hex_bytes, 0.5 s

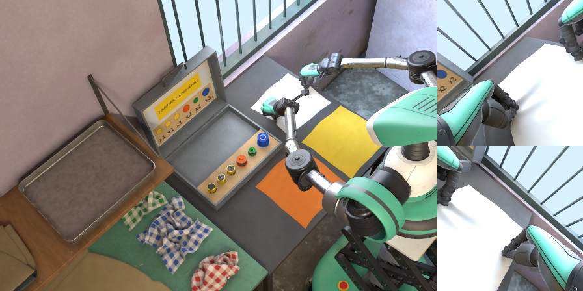R 213 1735 1422, -3 100 -3, -78 0 62, 0, tips 15 49 124, 25 45 124, 9 56 126, -10 40 58, -21 40 52. L 68 1737 1283, 3 100 6, 61 3 -80, 0, tips 16 -41 122, 25 -46 124, 5 -40 122, -10 -43 56, -22 -42 51. Base. Camera 1751, -8 83 55, 100 10 0

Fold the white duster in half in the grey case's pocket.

8027F87AF7F27F8805FFF8008008008008008008008008007FA82C7E47FC80C7F6800800800800800800FFF800800800800800800800800800800800800800800800800800800
